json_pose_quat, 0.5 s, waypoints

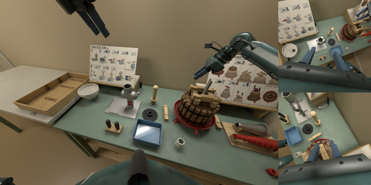R 586 -330 300, 25 43 -87, 87 -48 2, 35. L 502 136 522, 35 -35 -87, -71 -70 -1, 60. Base. Head 0 40. Camera 115 0 564, 77 0 -64, 0 -100 0
{"right": {"position": [0.586, -0.330, 0.300], "rotation": [0.123, -0.832, -0.493, -0.224], "gripper": 0.035}, "left": {"position": [0.502, 0.136, 0.522], "rotation": [0.097, 0.891, -0.373, 0.238], "gripper": 0.060}, "base": [0.000, 0.000, 0.000], "head": [-0.001, 0.690]}

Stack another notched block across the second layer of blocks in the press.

{"right": {"position": [0.588, -0.237, 0.248], "rotation": [0.042, -0.930, -0.262, -0.254]}, "head": [-0.004, 0.690]}
